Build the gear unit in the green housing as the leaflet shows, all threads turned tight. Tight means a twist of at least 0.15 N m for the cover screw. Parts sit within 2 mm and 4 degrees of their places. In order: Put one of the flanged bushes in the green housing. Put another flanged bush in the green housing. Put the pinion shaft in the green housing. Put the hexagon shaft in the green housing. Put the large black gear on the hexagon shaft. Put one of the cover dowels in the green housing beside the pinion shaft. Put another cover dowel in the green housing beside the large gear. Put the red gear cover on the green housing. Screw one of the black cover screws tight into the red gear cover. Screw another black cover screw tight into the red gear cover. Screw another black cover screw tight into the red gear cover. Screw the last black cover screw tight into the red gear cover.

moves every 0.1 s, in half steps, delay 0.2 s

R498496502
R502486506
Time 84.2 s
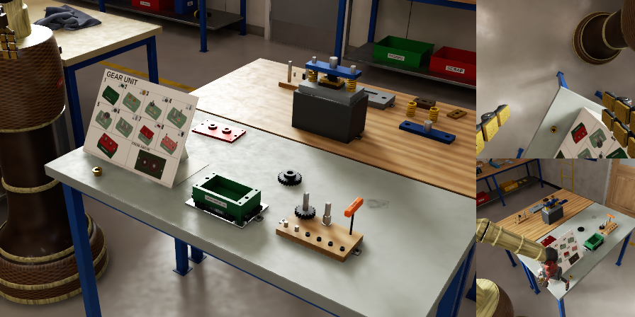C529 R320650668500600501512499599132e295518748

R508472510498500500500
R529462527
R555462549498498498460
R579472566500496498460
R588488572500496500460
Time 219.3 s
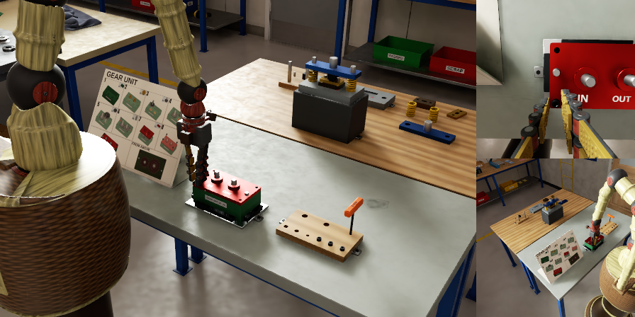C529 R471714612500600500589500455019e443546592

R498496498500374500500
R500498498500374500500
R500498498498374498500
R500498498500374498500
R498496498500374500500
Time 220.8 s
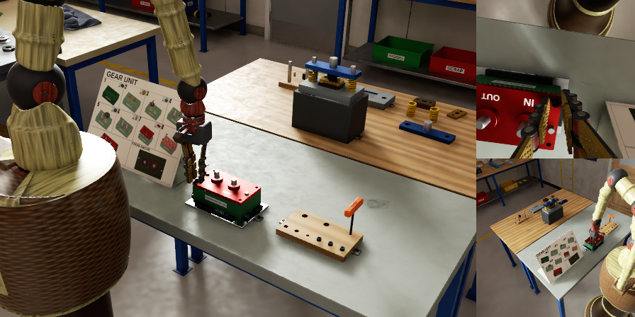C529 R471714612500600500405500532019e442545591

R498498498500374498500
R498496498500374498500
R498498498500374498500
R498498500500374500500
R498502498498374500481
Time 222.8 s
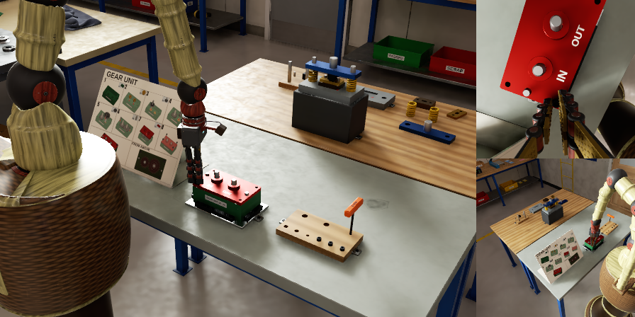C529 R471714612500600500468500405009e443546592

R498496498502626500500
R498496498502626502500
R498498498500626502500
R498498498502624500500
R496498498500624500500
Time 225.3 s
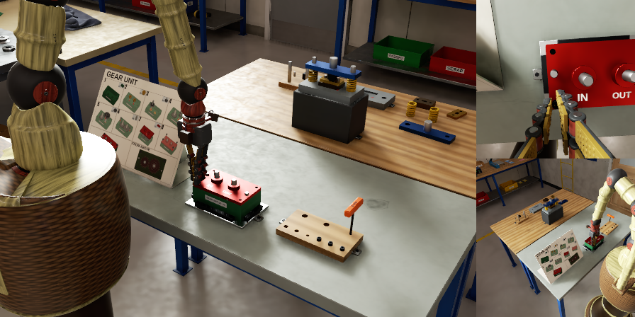C529 R471714612500600500579500438010e443545592

hold
R496498496500500500510
R496498496500500500508
hold
hold
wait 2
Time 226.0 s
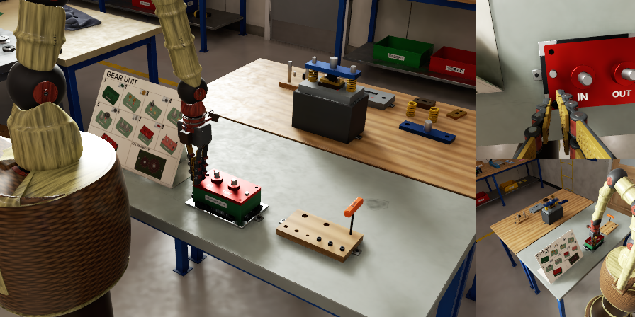C529 R471714613500600501578500437014e443545592

R498488494
R498470494498496500500
R510448486498482500500
R535430477500460500500
R561436461500434500503
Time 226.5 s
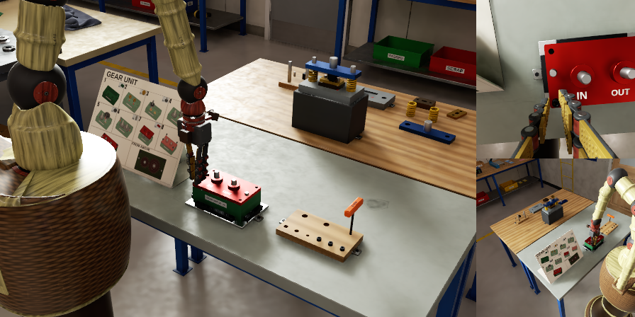C529 R471712612500600500578500438019e442544591

R583458450500414500503
R595486442498400500503
R603502440498394500503
R603514438498390500500
R601520436498390498500
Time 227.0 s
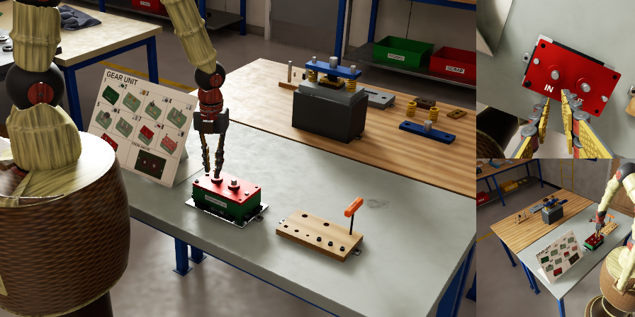C529 R486701603500600501600500491020e444538580

R599522436498390498500
R597524436498390496500
R599524438498390496500
R599526438498392496500
R599526440498392498500
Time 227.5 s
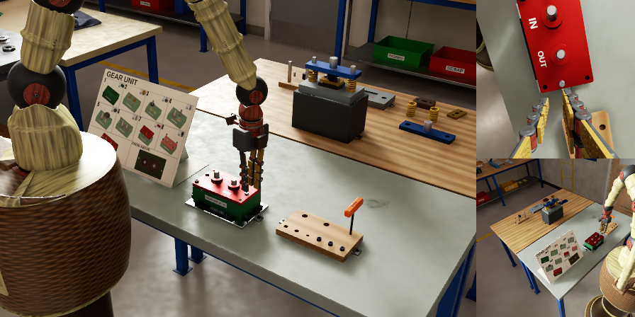C529 R512706588499600501566500575022e459547572

R599526440498392498500
R597528440498392498500
R597530440498394496500
R589534444500400496500
R579536450500412498500
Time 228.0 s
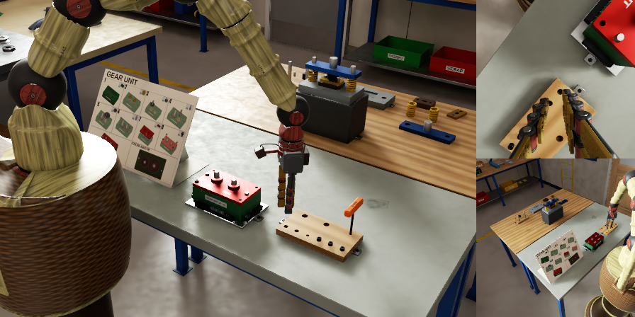C529 R538714573499600500478499598022e474560564

R559536461498432498500
R537530477498456496500
R516520490498478496500
R504510498500490498500
R498504500
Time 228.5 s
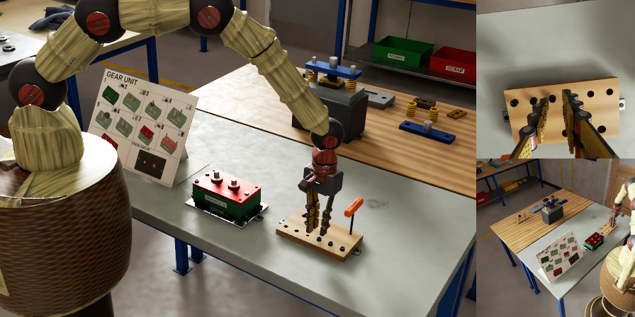C529 R556723561499600500422499562022e485575557

R498500500500500498500
hold
hold
hold
hold
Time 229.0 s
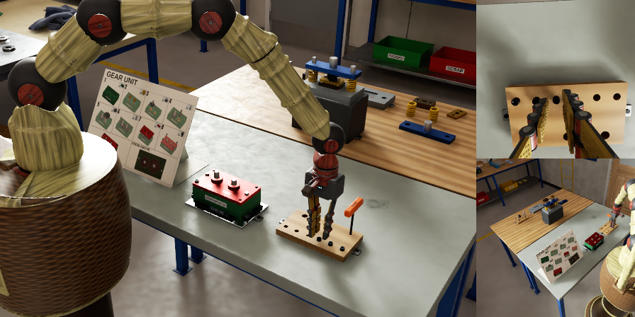C529 R557725561500600500419500559022e485577557

hold
R494496500
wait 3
R498504500
R498514500
R498516500
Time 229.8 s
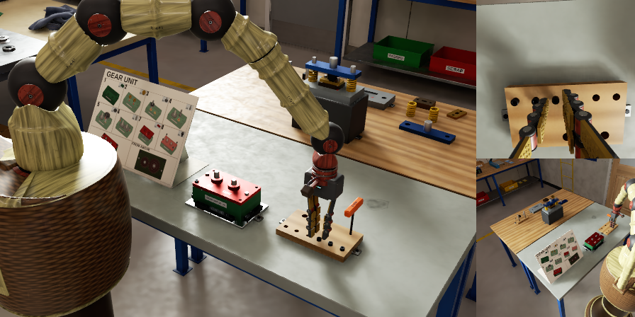C529 R556725561500600500419500559022e485577557

R498510500
R498502500
R496500500500500500478
hold
hold
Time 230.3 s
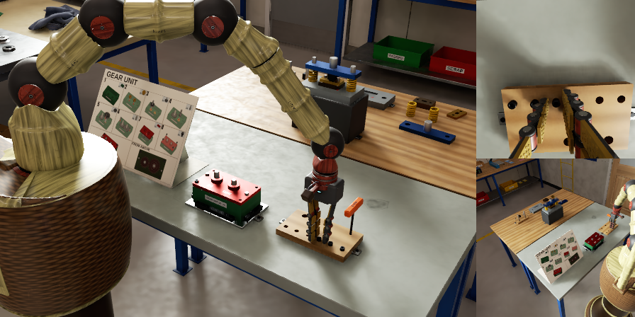C529 R557729561500600500419500559022e486580557

hold
hold
hold
hold
hold
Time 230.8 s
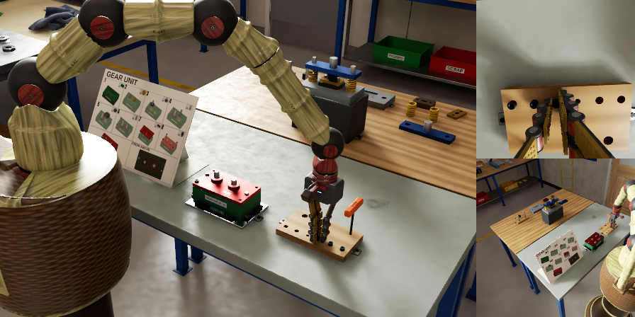C529 R556729561500600500419500559010e486580557

R496494500
R496478500
R496460502500498498500
R490440508500486498500
R476434519500468500500
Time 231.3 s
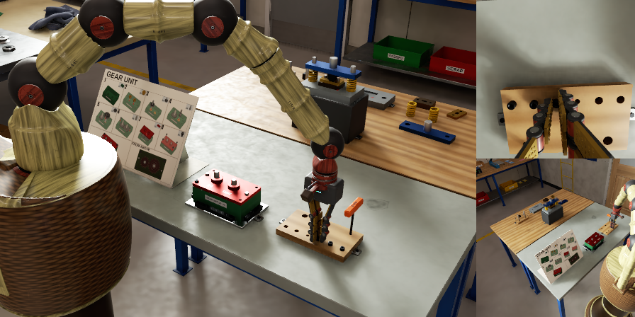C529 R556728561499600500419500559008e486579557

R459438541500438502500
R443450561498414502500
R432464570498398502500
R430470570500394500500
R432474568500394502500
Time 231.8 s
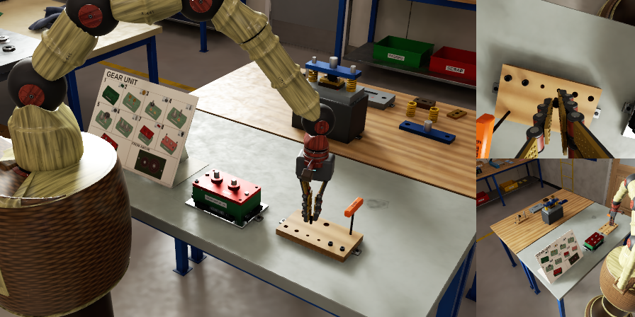C529 R549714569500600500403500524008e479566562

R432476568500394502500
R432478570500394502500
R430480570500394500500
R430484570500394500500
R430488568500396502500
